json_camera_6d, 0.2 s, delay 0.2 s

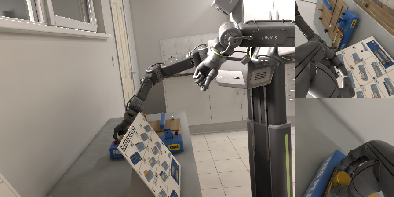R -128 216 1406, 12 98 18, -99 10 12, 20, tips 9 22 104, 20 54 105, 5 54 105, -9 35 47, -18 35 43. L 182 -24 929, -42 91 -6, 6 -3 -100, 0, tips 15 -31 91, 16 -48 92, 6 -37 62, -8 -34 56, -18 -33 50. Base. Camera 535, -13 -98 -18
{"right": {"position": [-0.128, 0.216, 1.406], "rotation": [-0.099, 0.191, -0.976, -0.988, 0.101, 0.120], "gripper": 0.020, "thumb": [0.009, 0.022, 0.104], "index": [0.020, 0.054, 0.105], "middle": [0.005, 0.054, 0.105], "ring": [-0.009, 0.035, 0.047], "little": [-0.018, 0.035, 0.043]}, "left": {"position": [0.182, -0.024, 0.929], "rotation": [0.906, 0.421, 0.039, 0.059, -0.034, -0.998], "gripper": 0.000, "thumb": [0.015, -0.031, 0.091], "index": [0.016, -0.048, 0.092], "middle": [0.006, -0.037, 0.062], "ring": [-0.008, -0.034, 0.056], "little": [-0.018, -0.033, 0.050]}, "base": [0.000, 0.000, 0.000]}

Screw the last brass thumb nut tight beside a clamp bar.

{"right": {"position": [-0.126, 0.216, 1.408], "rotation": [0.693, 0.044, -0.720, -0.710, 0.220, -0.669], "gripper": 0.025, "thumb": [0.010, 0.019, 0.104], "index": [0.020, 0.057, 0.105], "middle": [0.005, 0.056, 0.105], "ring": [-0.009, 0.035, 0.047], "little": [-0.018, 0.035, 0.043]}, "left": {"position": [0.181, -0.025, 0.931], "rotation": [0.906, 0.422, 0.037, 0.058, -0.037, -0.998], "gripper": 0.000, "thumb": [0.015, -0.031, 0.091], "index": [0.016, -0.048, 0.092], "middle": [0.006, -0.037, 0.063], "ring": [-0.009, -0.034, 0.056], "little": [-0.018, -0.033, 0.050]}, "base": [0.000, 0.000, 0.001]}
